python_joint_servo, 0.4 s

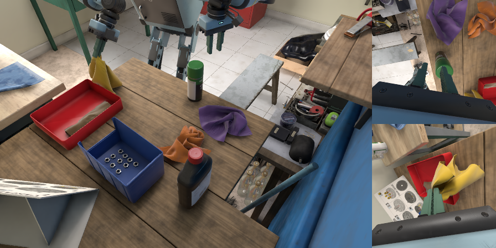R joints 128 7 -100 90 -120 88 13, 598 -2 188, 63 -18 -76, -72 24 -65, 2. L joints 133 69 -88 94 97 -106 78, 483 450 255, 0 0 -100, 79 -61 0, 30. Torso joints 400. Base. Camera 1253 670 750, -60 -26 -75, -39 92 -1
right.servo_j([2.227, 0.117, -1.744, 1.572, -2.090, 1.543, 0.231])
right.gripper.move(0.002)
left.servo_j([2.321, 1.207, -1.533, 1.641, 1.693, -1.855, 1.365])
left.gripper.move(0.030)
torso.move(0.400)
base.move(0.000, 0.000, 0.000)

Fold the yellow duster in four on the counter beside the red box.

right.servo_j([2.232, 0.130, -1.764, 1.592, -2.133, 1.509, 0.197])
right.gripper.move(0.000)
